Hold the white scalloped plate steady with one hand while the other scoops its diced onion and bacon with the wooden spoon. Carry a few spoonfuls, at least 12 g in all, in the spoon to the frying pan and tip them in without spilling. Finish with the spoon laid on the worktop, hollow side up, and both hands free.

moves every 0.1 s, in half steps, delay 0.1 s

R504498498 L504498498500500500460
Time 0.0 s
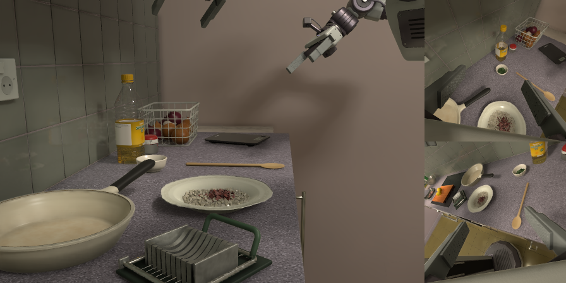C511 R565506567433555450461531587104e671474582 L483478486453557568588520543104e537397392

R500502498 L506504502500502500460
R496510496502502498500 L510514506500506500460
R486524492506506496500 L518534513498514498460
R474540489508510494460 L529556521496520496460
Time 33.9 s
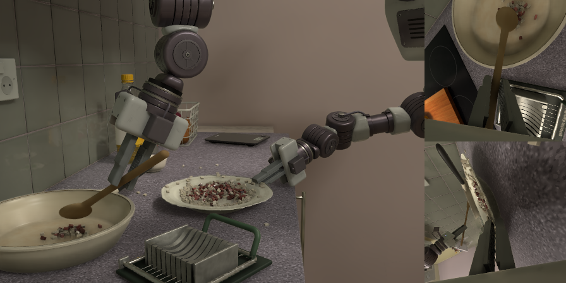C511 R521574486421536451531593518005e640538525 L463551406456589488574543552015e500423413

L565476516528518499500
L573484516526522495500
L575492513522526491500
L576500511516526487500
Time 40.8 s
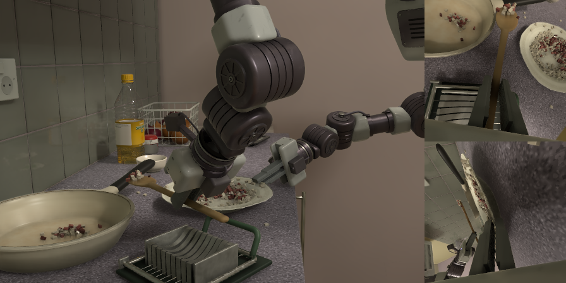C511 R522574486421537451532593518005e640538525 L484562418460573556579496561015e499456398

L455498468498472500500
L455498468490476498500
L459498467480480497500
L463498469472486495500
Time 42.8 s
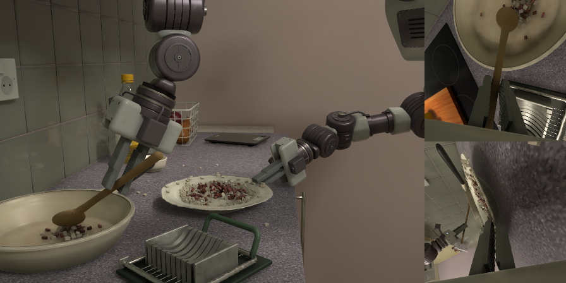C511 R521574486421536451531593518005e640538525 L460553405457588481573546551015e498425416

hold
hold
hold
L508494502504500500500
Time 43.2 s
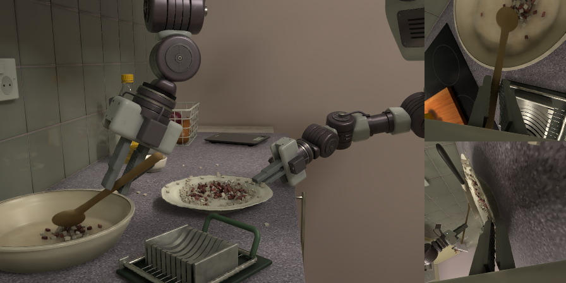C511 R521574486421536451532593518005e640538525 L460553404457588481573547551015e498426416

L516488505508502502500
L530480509516506501500
L542476513524510501500
L557474516528514501500
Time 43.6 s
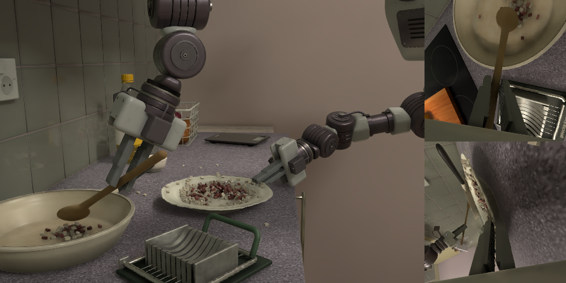C511 R521574486421536451531593518005e640538525 L463551406456589486573544552015e499423415

L567476518530518499500
L573484516526522495500
L574494511520526491500
L578502511514528488500
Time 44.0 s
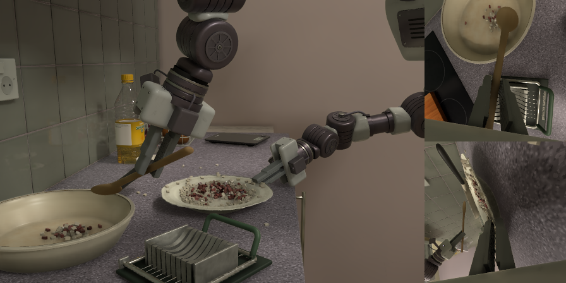C511 R522574486421536451532593518005e640538525 L474547409457590507580534550015e504419408

L581504513512526486500
L581504513507524482500
L583506513503520480500
L585506513499518478500
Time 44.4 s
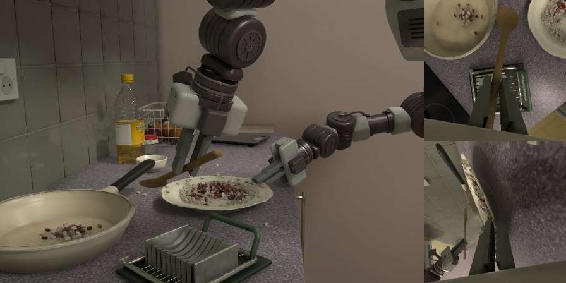C511 R522574486421536451532593518005e640538525 L489548411468592521590522538015e505420405

L587506515497516478500
L585506517495516478500
L583508517493516476500
L575510519493516478500
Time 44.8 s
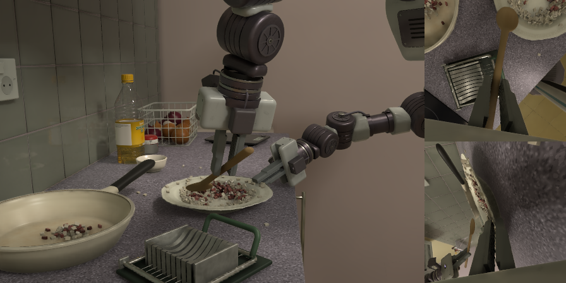C511 R522574486421536451531593518005e640538525 L505549414485596523596509526015e504420407

L565512520493512480500
L539520525496508488500
L515526530496502494500
L501526536
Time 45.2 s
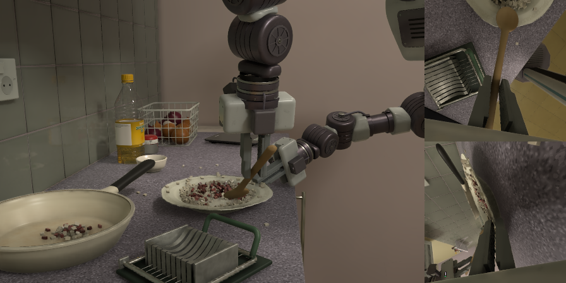C511 R522574486421536451531593518005e640538525 L517552419499598519598498518015e502421410

L497522536500500500500
L497524532506500502500
L497528526512500504500
L497534524518500503500
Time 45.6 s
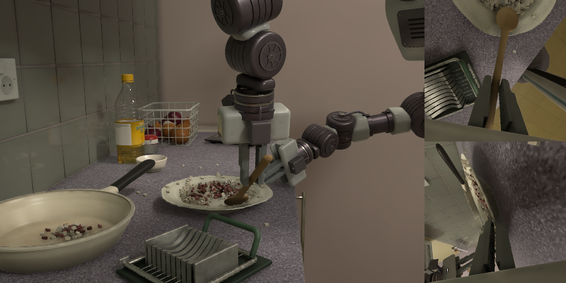C511 R521574486421536451532593518005e640538525 L517557426500598519598497518015e500426409

L497536520522500503500
L495534520520500503500
L497530524520500503500
L495524528516500503500
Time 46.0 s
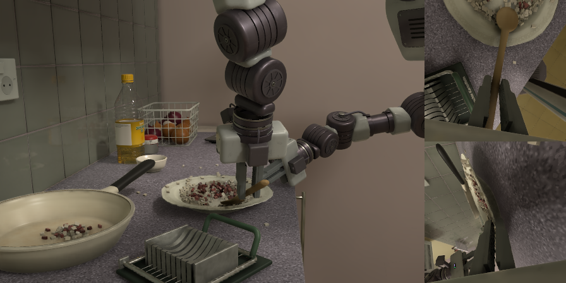C511 R522574486421537451532593518005e640538525 L515564430498595532598496517015e499437404

L497518530512500504500
L495512530510500504500
L497512530510500502500
L495512530510500502500
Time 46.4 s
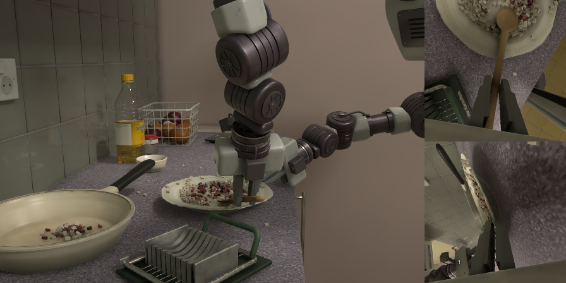C511 R522574486421536451532593518005e640538525 L514569436496591541598497517015e498444402

L495512530510500502500
L495510530510500502500
L495510528510500502500
L497506518510500504500
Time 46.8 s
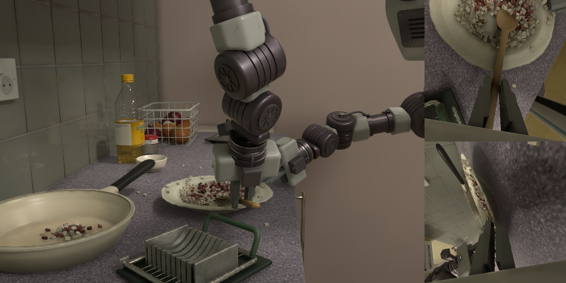C511 R522574486421537451532593518005e640538525 L513572442495588547599496517015e498449401

L502502506510500504500
L504494496510500502500
L504490494510500502500
L504484492510500502500
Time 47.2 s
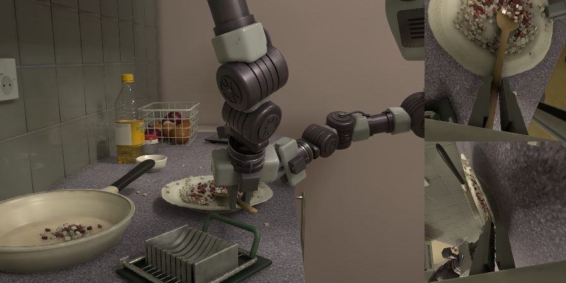C511 R522574486421537451532593518005e640538525 L512572444494585553599497516015e498453400

L504484494510500502500
L504480496512500502500
L504480498514500504500
L504480498514500504500
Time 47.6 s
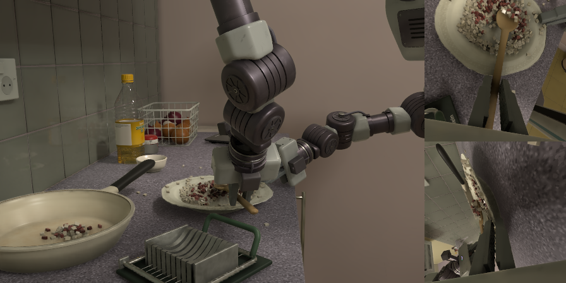C511 R522574486421536451532593518005e640538525 L512569443493581559599496516015e498453400

L502478498514500504500
L502480498512500502500
L504484498510500502500
L504490500
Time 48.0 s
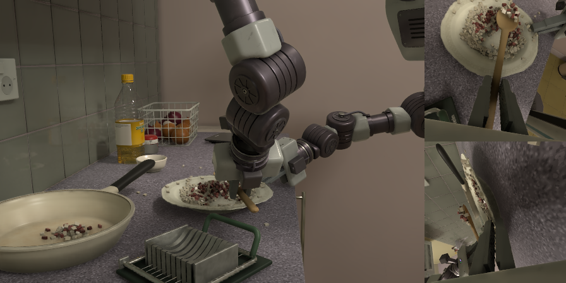C511 R522574486421537451532593518005e640538525 L512566443492575566599497516015e498455399

hold
hold
hold
hold
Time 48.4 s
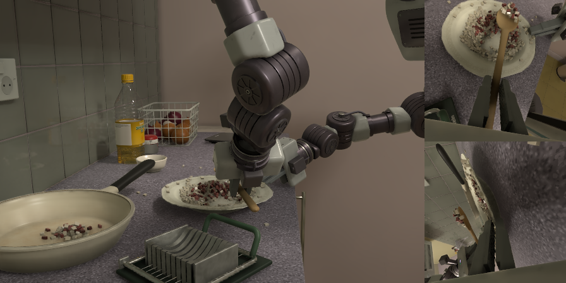C511 R522574486421536451532593518005e640538525 L512565443492573568599497516015e499455399

hold
L500498496502498500500
L496496492502496500500
L489496484500494500500
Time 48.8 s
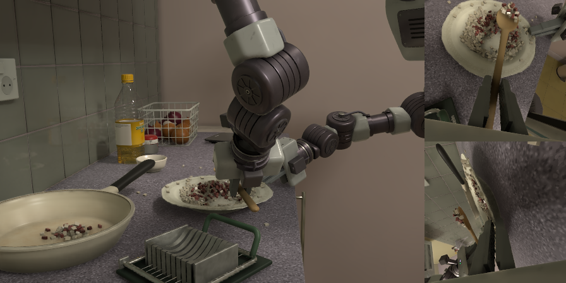C511 R522574486421536451532593518005e640538525 L512565443491573568599497516015e499455399

L483494479500490500500
L477492471500486500500
L471492465500482502500
L465492457500480502500
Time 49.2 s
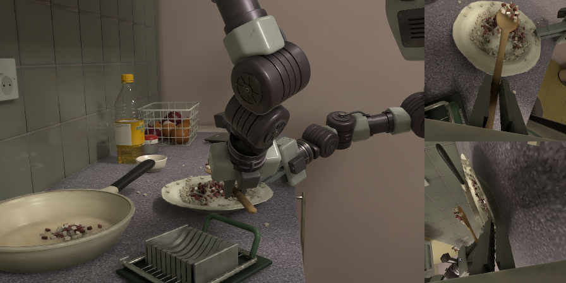C511 R522574486421536451532593518005e640538525 L509564439488573567597496522015e499455399

L460490455500478500500
L458490455500476500500
L457492459500474502500
L457494457500474502500
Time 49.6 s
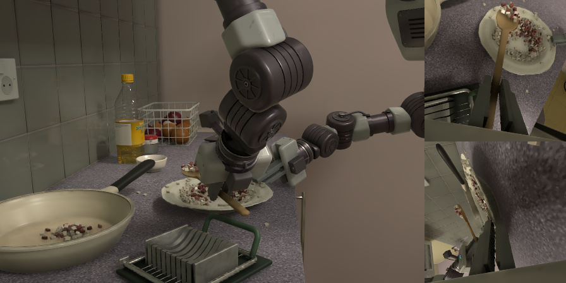C511 R522574486421537451532593518005e640538525 L501562431478573565593496536015e499455398

L457494457500474500500
L457496459500472500500
L457498459500472500500
L455498464500472502500
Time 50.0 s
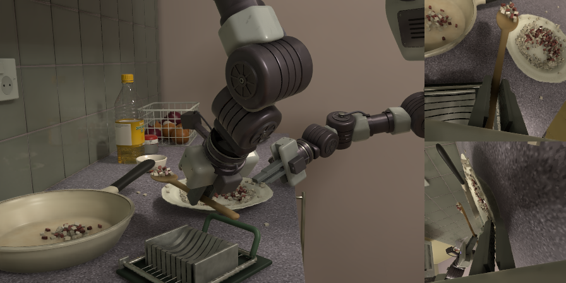C511 R522574486421537451532593518005e640538525 L491562423467573560585496552015e499456398

L453498464500472502500
L451498466500470502500
L451498466498470500500
L453498466492474498500
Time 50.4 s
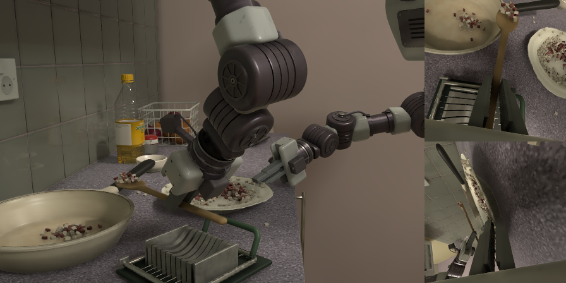C511 R522574486421537451532593518005e640538525 L482562416456573552573496568015e499456398

L453498468484480497500
L457498469476486495500
L461498471468490493500
L469494475462494493500
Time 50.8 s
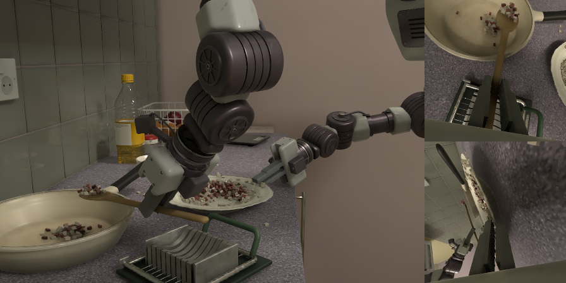C511 R522574486421536451532593518005e640538525 L472562409450578538563502578015e499450400

L471488479460498495500
L477484483460504495500
L481480485462508495500
L486476488462510495500
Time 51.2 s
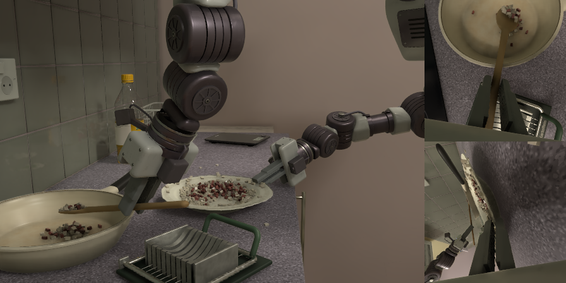C511 R522574486421536451531593518005e640538525 L465561405453587515562520576015e498437405

L488474492462512495500
L490474496462512495500
L490476500464512497500
L492478502468510499500
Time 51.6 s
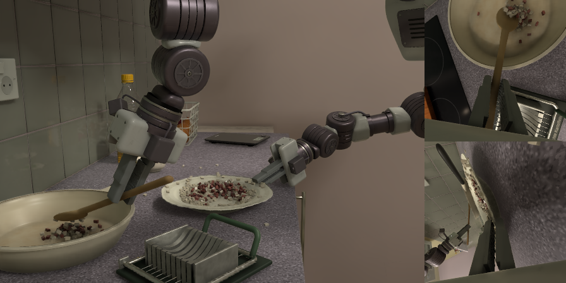C511 R521574486421536451531593518005e640538525 L462556404456590496568536564015e498428412

L494484502474508499500
L496488500482504499500
L498492498490502498500
L502494498
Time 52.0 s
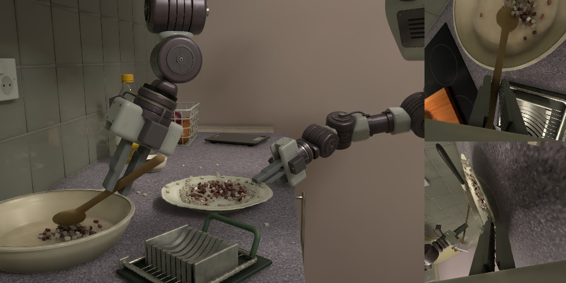C511 R521574486421536451531593518005e640538525 L460553405457588482572546552015e497426418

L504496500498502500500
L504498500
hold
hold
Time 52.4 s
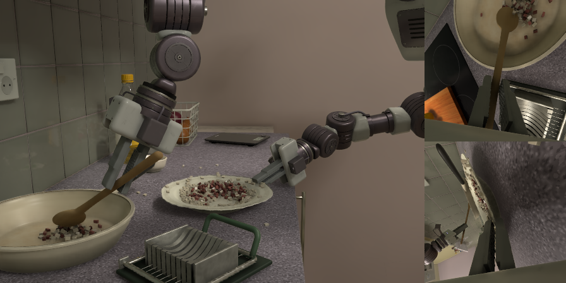C511 R521574486421536451532593518005e640538525 L460553405457588480573547550015e497425418

hold
hold
L508494500504500500500
L516488503508502502500
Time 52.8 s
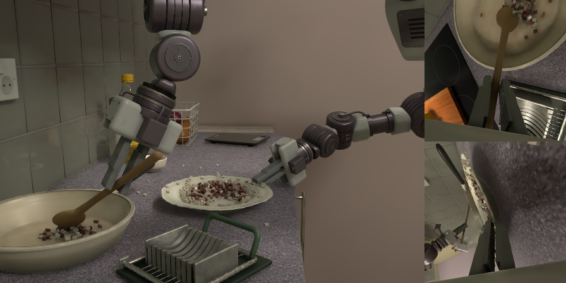C511 R521574486421536451532593518005e640538525 L460553405457588480573547550015e497425418

L530480509518506501500
L545476514524510503500
L559474516530514501500
L569478516530518499500
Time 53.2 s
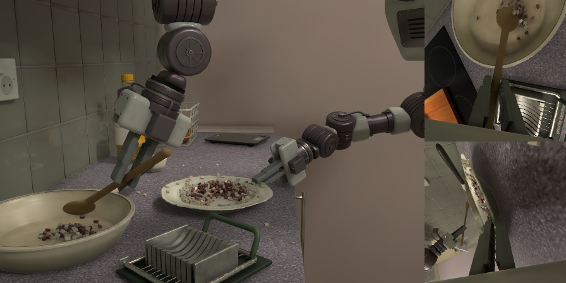C511 R521574486421536451531593518005e640538525 L465550406456589491574542552015e500422416

L573484516526524493500
L577494513520528491500
L576502511514528486500
L578504511511526484500
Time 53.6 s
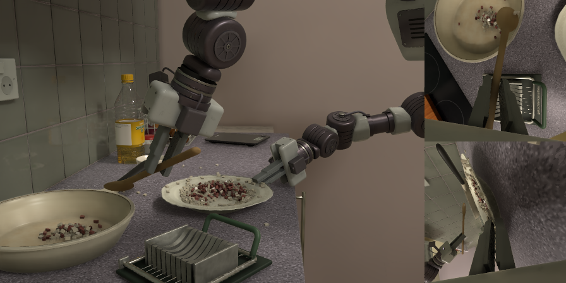C511 R522574486421537451532593518005e640538525 L478547409459590512583531547015e504420408

L576506511507526478500
L577506513501524476500
L573508516497524472500
L571510516493522470500
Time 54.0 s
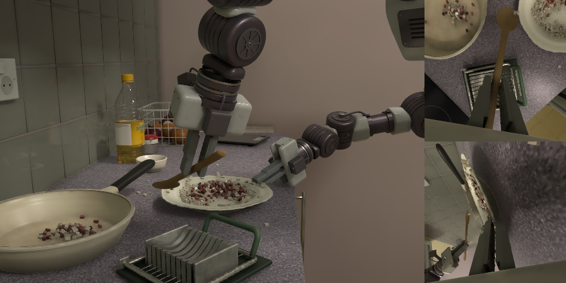C511 R522574486421536451532593518005e640538525 L493548412475594523593517533015e504420407

L563512516491520470500
L551516518491516474500
L531522525493510484500
L511526530496504492500
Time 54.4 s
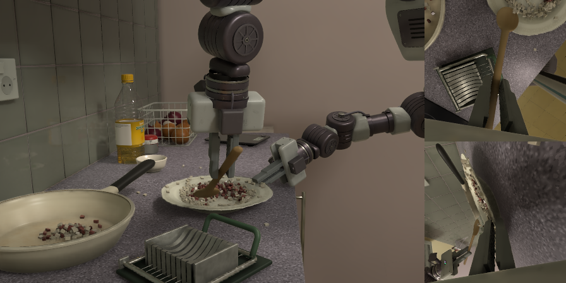C511 R521574486421536451531593518005e640538525 L504551415496598520598500519015e502419413

L499526534
L495524534502500500500
L499526532508500502500
L499528526514500504500
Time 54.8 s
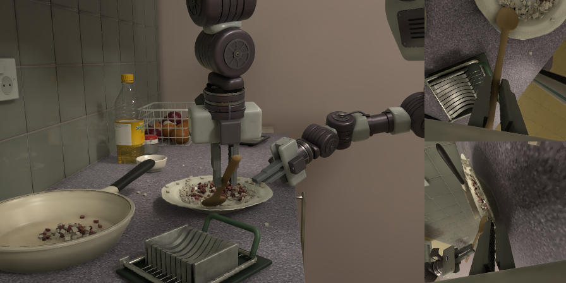C511 R521574486421537451532593518005e640538525 L505557422500598518598496517015e500423414

L501534524520500505500
L501536522522500505500
L503534524522500505500
L501528526520500503500
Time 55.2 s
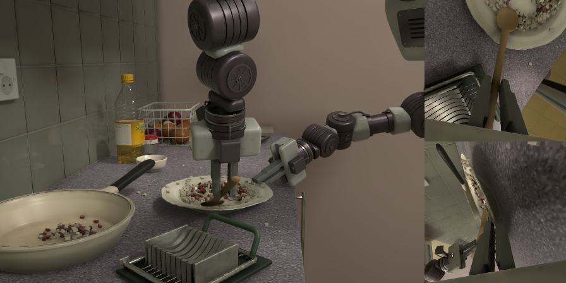C511 R522574486421537451532593518005e640538525 L505563427498595530599497517015e498432408

L501522528516498503500
L501516532512498502500
L501514532510500502500
L501512532510500502500
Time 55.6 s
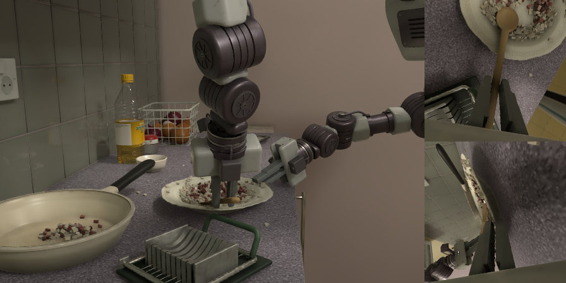C511 R522574486421537451532593518005e640538525 L504568433496591541598497517015e498441404

L501512530510500502500
L499510532510500504500
L499512532510500504500
L501510530510500502500
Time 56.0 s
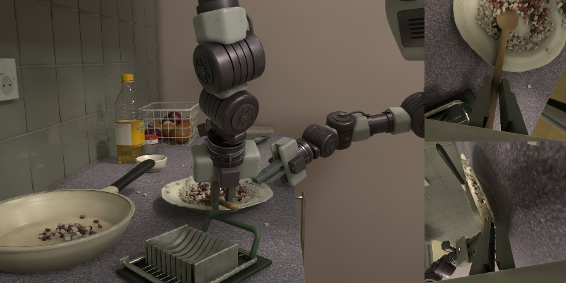C511 R522574486421537451532593518005e640538525 L504571439495588547599497517015e497446403

L503508520510500502500
L502502508510500502500
L504496498510500502500
L504488494510500502500
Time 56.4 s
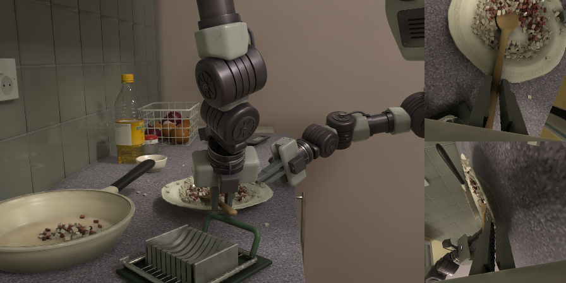C511 R522574486421537451532593518005e640538525 L504573443494585552599497516015e497451401

L504482492508500502500
L504480494510500502500
L502480496510500502500
L504480498512500504500
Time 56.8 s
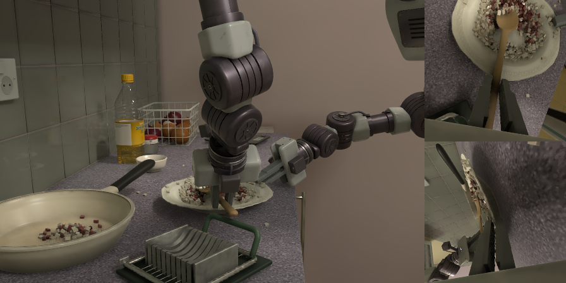C511 R522574486421536451532593518005e640538525 L504570442494582557599496516015e498451401

L502478498514500504500
L504478498516500503500
L502480498512500502500
L504484498510500502500
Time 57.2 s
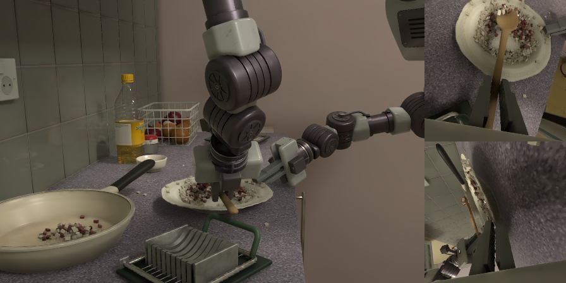C511 R522574486421537451532593518005e640538525 L504567442492576565599497516015e498452400

L502488500
hold
hold
hold
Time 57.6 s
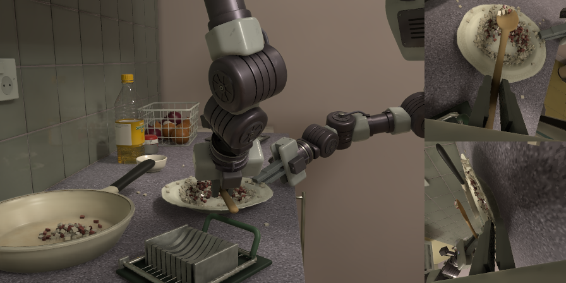C511 R522574486421536451532593518005e640538525 L504564442492573568599497516015e498453400

hold
hold
L502498496500498500500
L498498490500496500500
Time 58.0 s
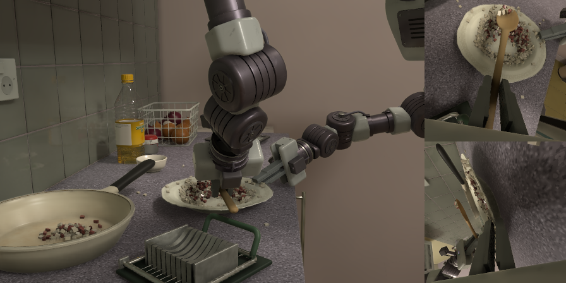C511 R522574486421536451532593518005e640538525 L504564442492573568599497516015e498453400

L491496482500492500500
L485494476502488500500
L479492469502484500500
L473490461500480500500
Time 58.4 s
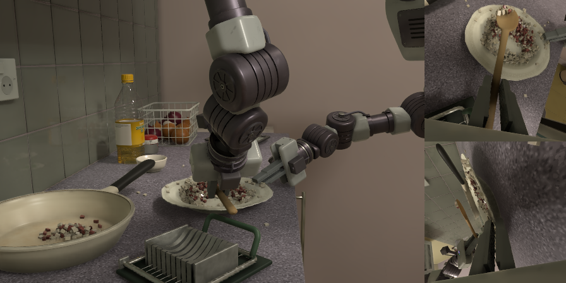C511 R522574486421536451532593518005e640538525 L501564439488573568598496522015e498453400

L466490455500478502500
L464490453500474502500
L464492455500474502500
L464492455500472500500
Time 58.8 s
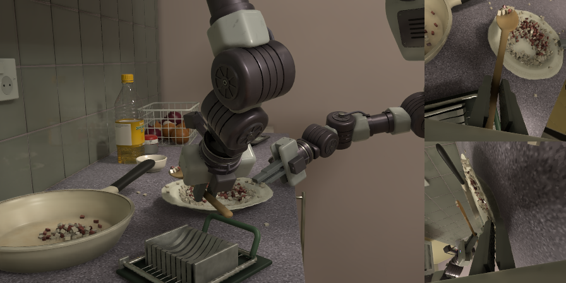C511 R522574486421537451532593518005e640538525 L494562430477573565593496537015e498454399

L462494455500470500500
L463496457500470500500
L461496459500468502500
L461498461500468502500
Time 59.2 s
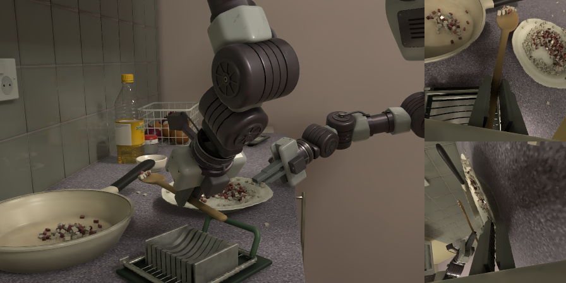C511 R522574486421537451532593518005e640538525 L486562421465573559584496554015e499455399

L459498463500466502500
L459498463498468500500
L457498465494470498500
L457498465486476498500
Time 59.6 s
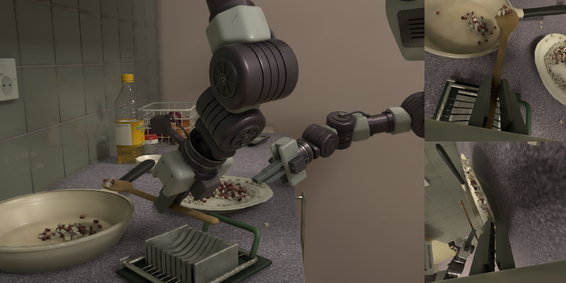C511 R522574486421537451532593518005e640538525 L478562414453573549570497572015e499456398

L459498467476482497500
L463498469468488493500
L467496471464494491500
L471490475462498493500
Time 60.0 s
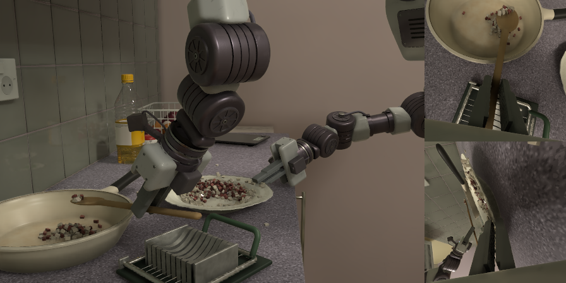C511 R522574486421536451532593518005e640538525 L469562408451581531561507579015e498447401

L477484481460502493500
L481478485460506495500
L486476488460510495500
L490476492460512495500
